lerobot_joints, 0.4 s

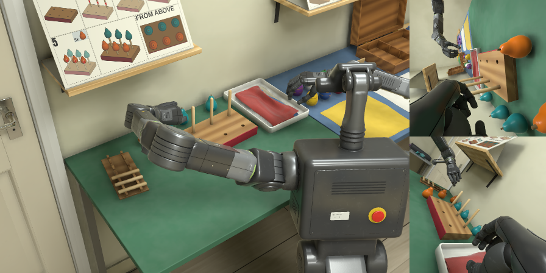R joints 112 34 -86 95 130 -36 -38, 542 55 127, 6 49 -87, 10 86 50, 26, tips 15 26 125, 21 67 126, 4 68 125, -12 68 122, -27 69 109. L joints 49 130 -55 105 10 51 20, 419 512 134, 80 9 -60, -12 99 0, 13, tips 17 -27 106, 18 -67 108, 7 -44 74, -10 -40 66, -21 -39 59. Torso joints 108. Base. Camera -870 431 1083, 78 -2 -62, -3 -100 0
{"right_j1.pos": 111.9, "right_j2.pos": 34.0, "right_j3.pos": -86.3, "right_j4.pos": 95.5, "right_j5.pos": 129.6, "right_j6.pos": -35.9, "right_j7.pos": -38.1, "right_grip.pos": 28, "right_thumb_x.pos": 15.1, "right_thumb_y.pos": 26.0, "right_thumb_z.pos": 124.8, "right_index_x.pos": 20.9, "right_index_y.pos": 67.4, "right_index_z.pos": 125.6, "right_middle_x.pos": 4.0, "right_middle_y.pos": 67.6, "right_middle_z.pos": 125.5, "right_ring_x.pos": -12.5, "right_ring_y.pos": 68.2, "right_ring_z.pos": 121.9, "right_little_x.pos": -27.4, "right_little_y.pos": 69.4, "right_little_z.pos": 109.0, "left_j1.pos": 49.3, "left_j2.pos": 130.4, "left_j3.pos": -54.9, "left_j4.pos": 104.8, "left_j5.pos": 9.7, "left_j6.pos": 51.4, "left_j7.pos": 19.7, "left_grip.pos": 14, "left_thumb_x.pos": 17.4, "left_thumb_y.pos": -27.1, "left_thumb_z.pos": 106.2, "left_index_x.pos": 17.5, "left_index_y.pos": -66.6, "left_index_z.pos": 107.8, "left_middle_x.pos": 6.6, "left_middle_y.pos": -43.7, "left_middle_z.pos": 73.8, "left_ring_x.pos": -9.5, "left_ring_y.pos": -39.8, "left_ring_z.pos": 65.8, "left_little_x.pos": -21.2, "left_little_y.pos": -38.7, "left_little_z.pos": 59.3, "t1.pos": 108.2, "forward.pos": 0.0, "left.pos": 0.0, "turn_left.pos": 0.0}

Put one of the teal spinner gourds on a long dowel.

{"right_j1.pos": 111.9, "right_j2.pos": 34.0, "right_j3.pos": -86.3, "right_j4.pos": 95.5, "right_j5.pos": 129.6, "right_j6.pos": -36.0, "right_j7.pos": -38.1, "right_grip.pos": 28, "right_thumb_x.pos": 15.1, "right_thumb_y.pos": 26.0, "right_thumb_z.pos": 124.8, "right_index_x.pos": 20.9, "right_index_y.pos": 68.1, "right_index_z.pos": 125.5, "right_middle_x.pos": 4.3, "right_middle_y.pos": 67.1, "right_middle_z.pos": 125.3, "right_ring_x.pos": -12.3, "right_ring_y.pos": 67.7, "right_ring_z.pos": 121.7, "right_little_x.pos": -27.5, "right_little_y.pos": 69.5, "right_little_z.pos": 108.9, "left_j1.pos": 49.3, "left_j2.pos": 130.5, "left_j3.pos": -55.0, "left_j4.pos": 104.8, "left_j5.pos": 9.7, "left_j6.pos": 51.5, "left_j7.pos": 19.7, "left_grip.pos": 16, "left_thumb_x.pos": 17.9, "left_thumb_y.pos": -23.6, "left_thumb_z.pos": 111.2, "left_index_x.pos": 17.0, "left_index_y.pos": -71.6, "left_index_z.pos": 114.3, "left_middle_x.pos": 6.1, "left_middle_y.pos": -44.2, "left_middle_z.pos": 80.3, "left_ring_x.pos": -9.6, "left_ring_y.pos": -39.3, "left_ring_z.pos": 68.3, "left_little_x.pos": -21.0, "left_little_y.pos": -38.6, "left_little_z.pos": 59.3, "t1.pos": 108.2, "forward.pos": 0.0, "left.pos": 0.0, "turn_left.pos": 0.0}
